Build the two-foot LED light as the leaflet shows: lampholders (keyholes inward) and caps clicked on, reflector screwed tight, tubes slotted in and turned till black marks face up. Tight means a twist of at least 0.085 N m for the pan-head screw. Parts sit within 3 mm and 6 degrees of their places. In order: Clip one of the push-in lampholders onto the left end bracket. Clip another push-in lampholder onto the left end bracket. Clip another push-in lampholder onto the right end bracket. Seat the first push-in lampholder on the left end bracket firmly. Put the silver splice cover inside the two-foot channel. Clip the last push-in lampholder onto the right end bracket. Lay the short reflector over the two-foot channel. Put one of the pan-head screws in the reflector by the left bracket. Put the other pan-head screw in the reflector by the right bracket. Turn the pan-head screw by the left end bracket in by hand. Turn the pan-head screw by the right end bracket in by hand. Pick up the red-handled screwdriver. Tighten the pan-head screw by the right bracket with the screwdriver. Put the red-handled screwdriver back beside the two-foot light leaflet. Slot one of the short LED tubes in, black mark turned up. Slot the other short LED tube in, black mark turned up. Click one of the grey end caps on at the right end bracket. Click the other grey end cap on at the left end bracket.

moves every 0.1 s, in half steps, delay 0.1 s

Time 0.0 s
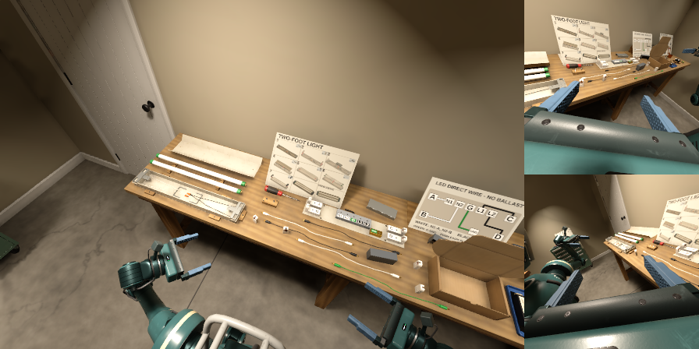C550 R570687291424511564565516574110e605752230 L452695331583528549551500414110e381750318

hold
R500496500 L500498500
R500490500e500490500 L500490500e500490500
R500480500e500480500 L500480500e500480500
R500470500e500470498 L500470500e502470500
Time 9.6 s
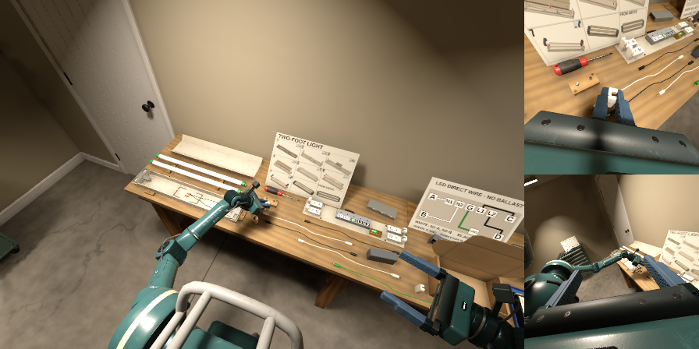C550 R570629291424511564565516574110e605694230 L505733407564567538551500414013e420708332

L446466548500466500500
L450470542500468500500
L460476534500474500500
L475484523500482500500
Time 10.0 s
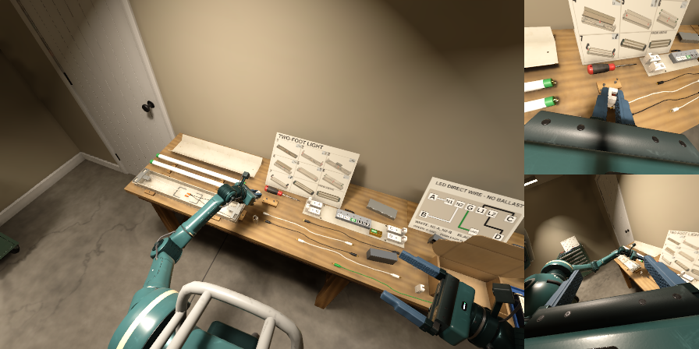C550 R570629291424511564565516574110e605694230 L495727416554567552569500428013e417706332

L487492511
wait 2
L500500500
hold
B501502501
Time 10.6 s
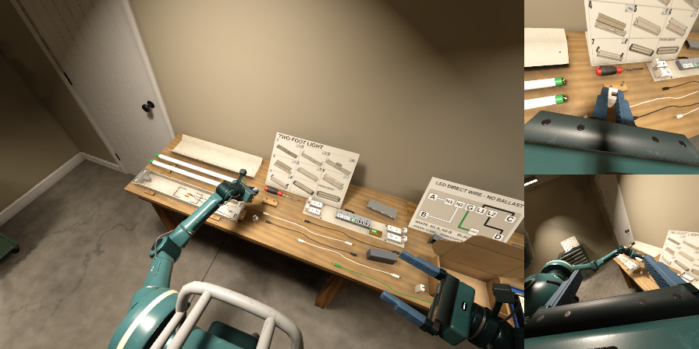C550 R570629291424511564565516574110e605694230 L493726418552567554572500431013e417705333

B501504502
B502508504
B503511506
L500500500 B505515508
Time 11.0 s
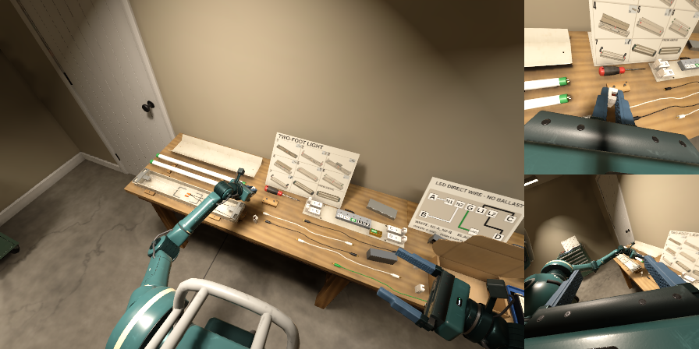C550 R567629294424511564565516575110e603694233 L489725420551567554573500431013e414705334

B506518510
B506521511
B507523512
B508526514
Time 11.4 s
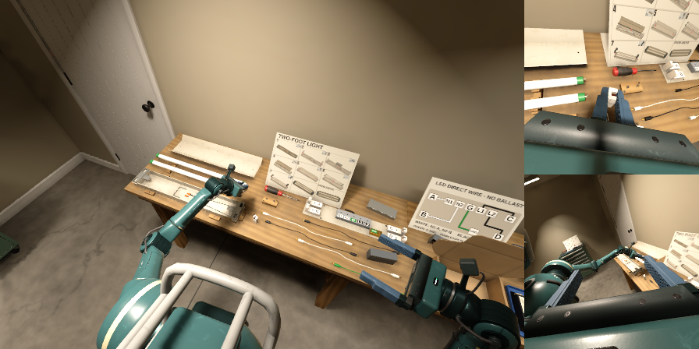C550 R559629303422511561562516577110e597694244 L477725426550567556575500434013e404705338

B509528515
B509531516
B509533517
B510534519
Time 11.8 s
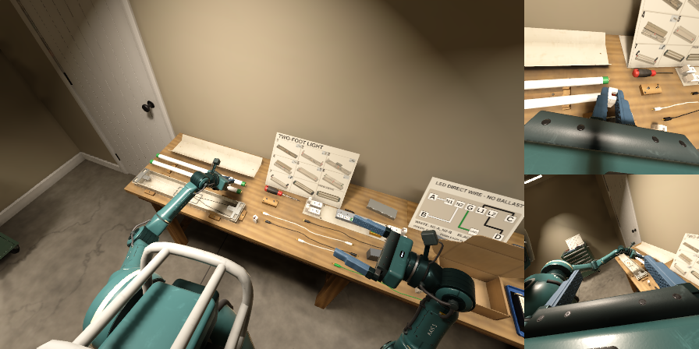C550 R546629317419511557558516580110e586694259 L458725436547567558578500437013e390705344

B511536520
B511537520
B511538520
B512540521
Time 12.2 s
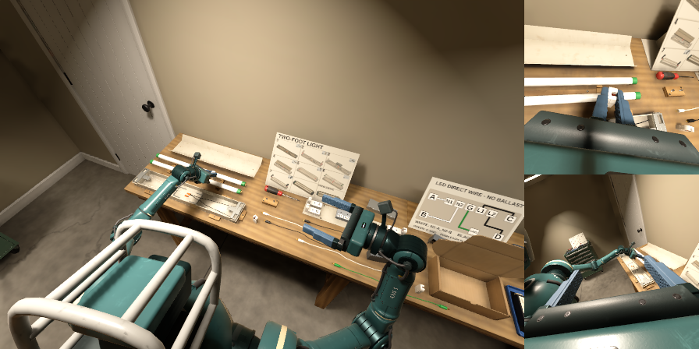C550 R529629332415511552553516583110e573694277 L434726446543567561582500442013e371705350

B512541521
B512541522
B511540522
B512540522
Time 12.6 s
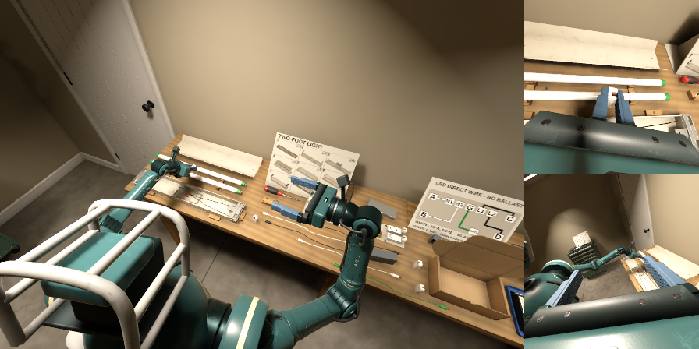C550 R509629348412511547548516586110e557694295 L408726455539567563585500448013e351705356

B512539521
B511539520
B511538520
B511536519
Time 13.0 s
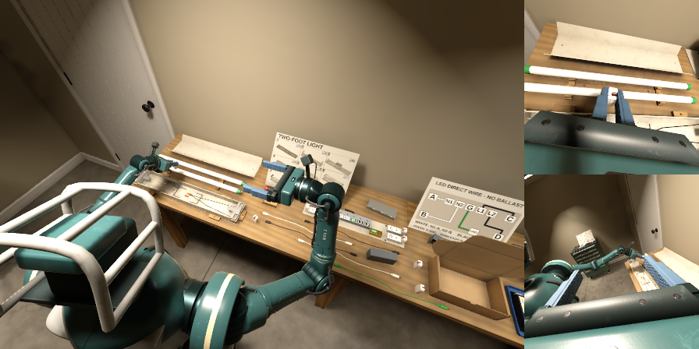C550 R490629361410511541543516589110e541694312 L382725462535567566588500453013e331705360

B510534518
B509533517
B509530517
B509528515
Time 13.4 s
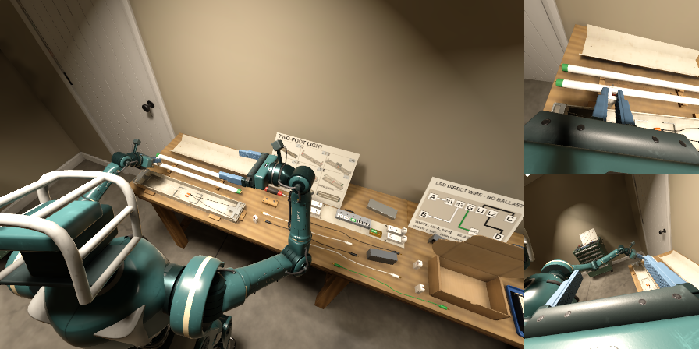C550 R473629372408511537538516591110e526694325 L360726467532567567591500457013e315705362

B508526514
B507523512
B506520511
B505517509
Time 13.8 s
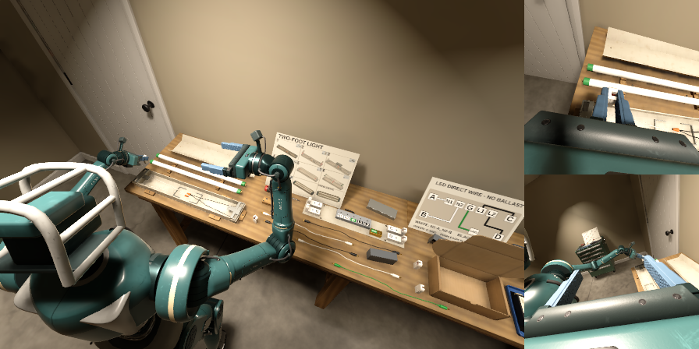C550 R460629379406511533535516593110e515694335 L343726470529567569592500461013e302705363

B504514508
B503510506
B502507504
B501504502
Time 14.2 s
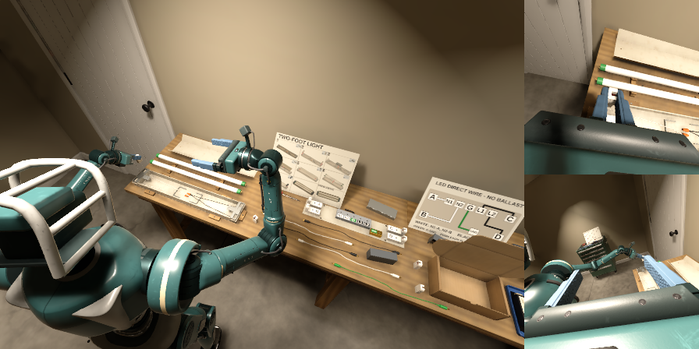C550 R454629382406511531533516593110e510694339 L336726471528567569593500463013e297705364

hold
hold
hold
L508518500
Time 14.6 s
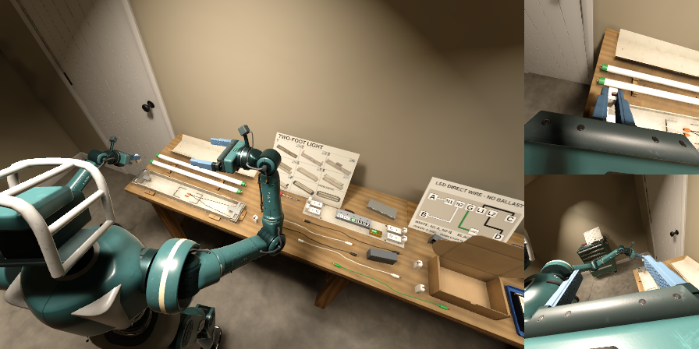C550 R454629382406511531533516593110e509694339 L335725471528567569593500463013e296705364

L514540501
L520556501500498500500
L522560501
L520552501500498500500
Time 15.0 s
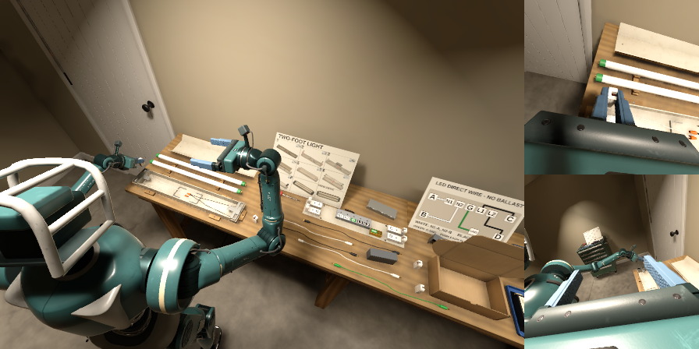C550 R454629382406511531533516593110e509694339 L339736471527567569593500463013e299709363

L512536501
L506518500
hold
L500500500
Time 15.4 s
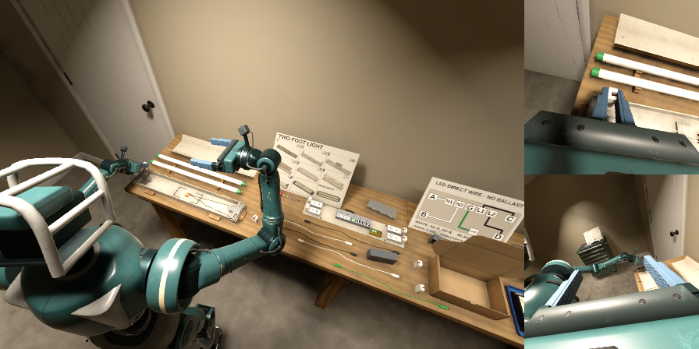C550 R454629382406511531533516593110e509694339 L341741471527567570593500464013e301711362

hold
L496500500
L482504505
L466510510500502500500
L468516509
L478520505
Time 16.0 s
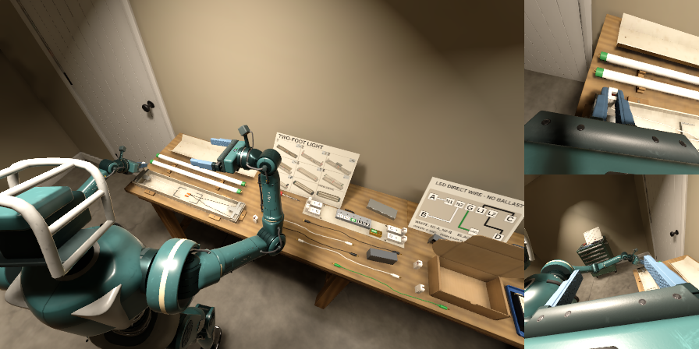C550 R454629382406511531533516593110e509694339 L336742473528567569593500463013e300710362

L490514502
hold
L500500500
hold
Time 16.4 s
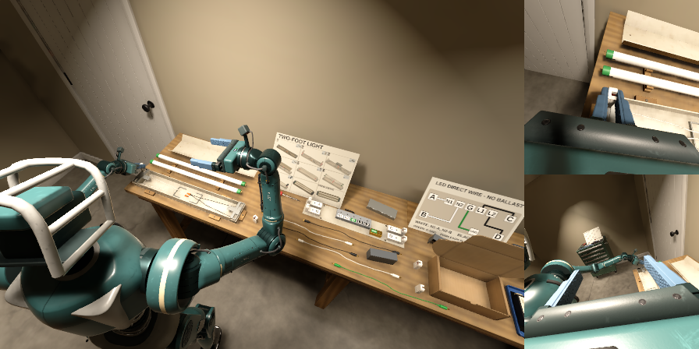C550 R454629382406511531533516593110e509694339 L334745473528567569593500463013e300710362

L500502500
L500506500
L500510500
L502510500
L502510500
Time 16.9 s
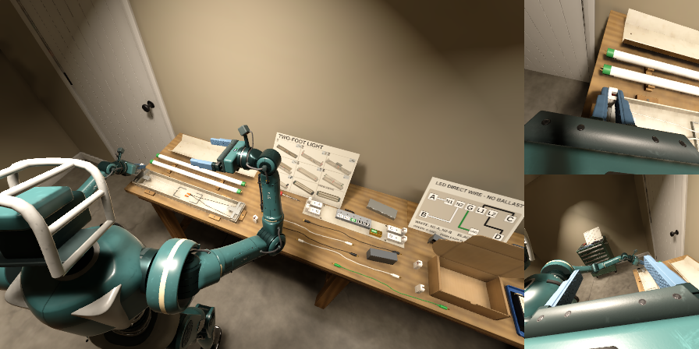C550 R454629382406511531533516593110e509694339 L334746473528567569593500463013e300710362

L500512500
L500514500
L500518500
L500522500
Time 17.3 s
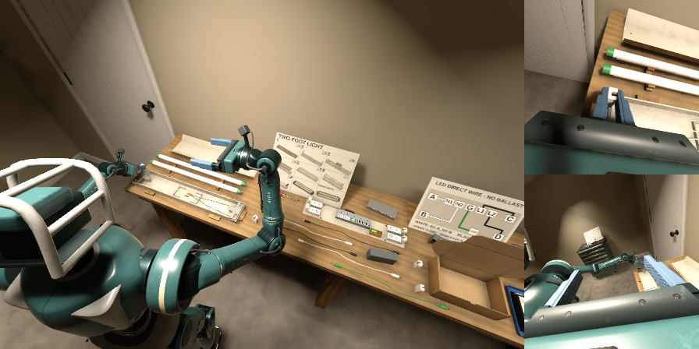C550 R454629382406511531533516593110e509694339 L334747473528566570593500463013e301711362

L500524500
L500528500
L500530500
L500530502
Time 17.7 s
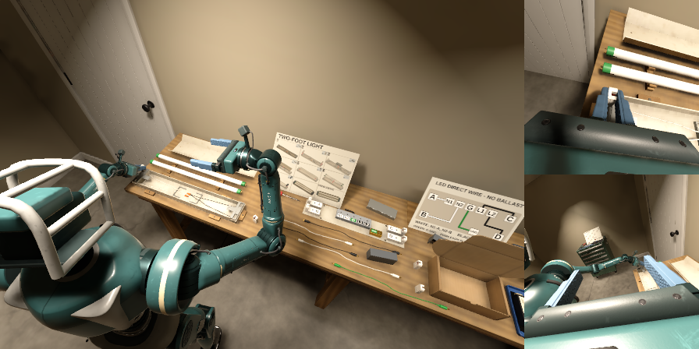C550 R454629382406511531533516593110e509694339 L334748473528565570593500463013e301711362

L500532500
L500536500
L500542500496500502500
L500506504498500500500
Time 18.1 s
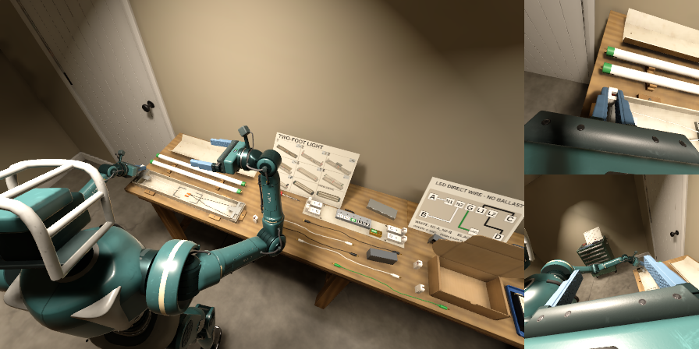C550 R454629381406511531533515593110e509694339 L334748473528564571593500463013e301712361

L500506502496500502500
hold
hold
hold
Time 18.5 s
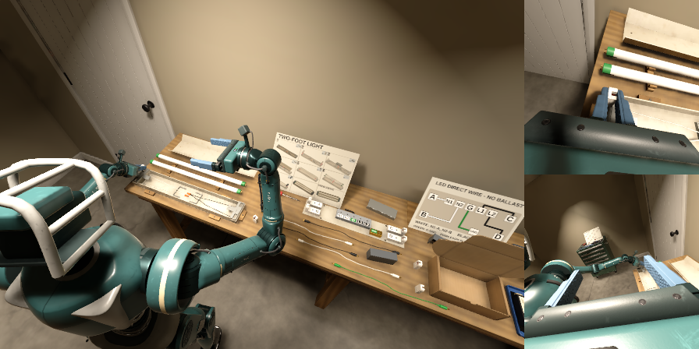C550 R454629382406511531533516593110e509694339 L334748473528565571593501463013e301711362

hold
L498502498496500502500
L498498498
hold
L500498498
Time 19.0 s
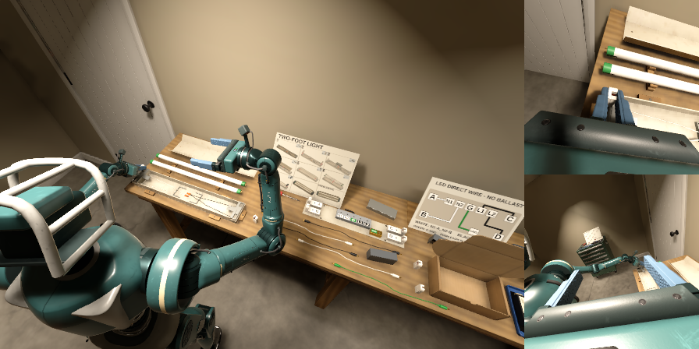C550 R454629382406511531533516593110e509694339 L334748473527566570593501463013e301711362

hold
hold
L500492500
L500486500
L500480500
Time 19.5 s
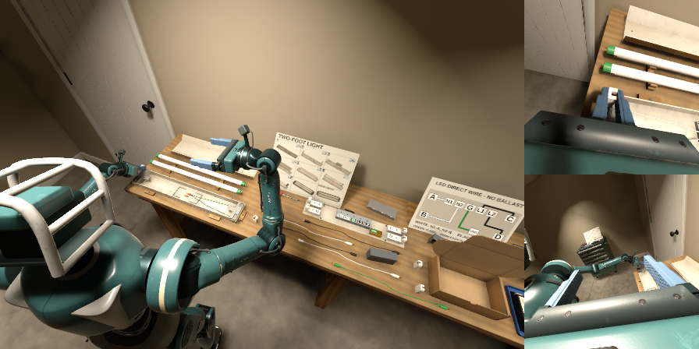C550 R454629383406511531533516593110e509694339 L334748473527567569593501463013e301711362

L500480500
hold
hold
hold
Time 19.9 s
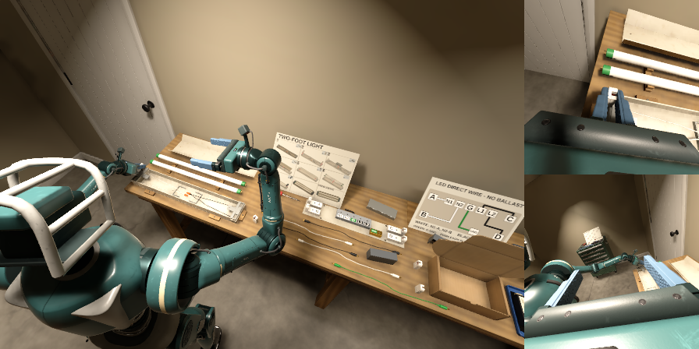C550 R454629382406511531533516593110e509694339 L334745473527567569593500463013e300710362

hold
L498500500
L498506500
L500510500
L500510500
L500508498
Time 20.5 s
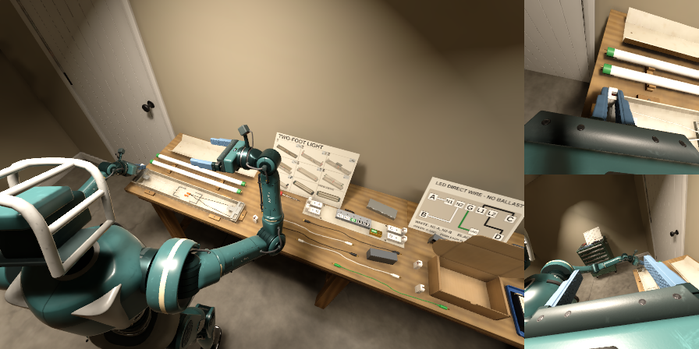C550 R454629383406511531533516593110e509694339 L334747473527567569593501463013e301711362

L500508498
L500510500
L500512500
L500518500
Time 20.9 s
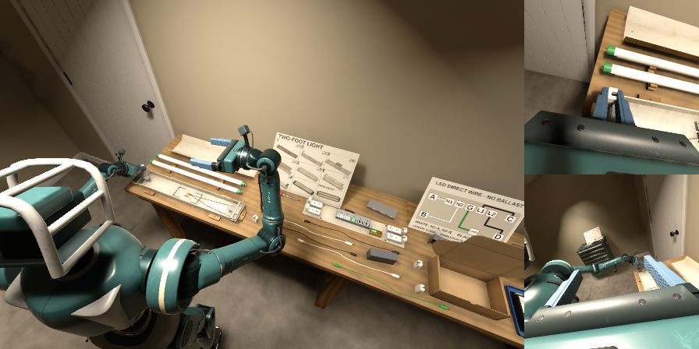C550 R454629382406511531533516593110e509694339 L334748473527566570593501463013e301711362

L500522500
L500526500498502500500
L500532500
L500536500496500500500
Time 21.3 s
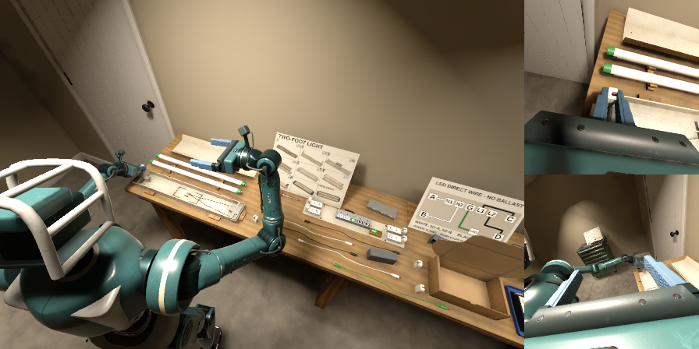C550 R454629382406511531533515593110e509694339 L334748473528565571593500462013e301711362

L500540500
L500544500
L500550500
L500554500
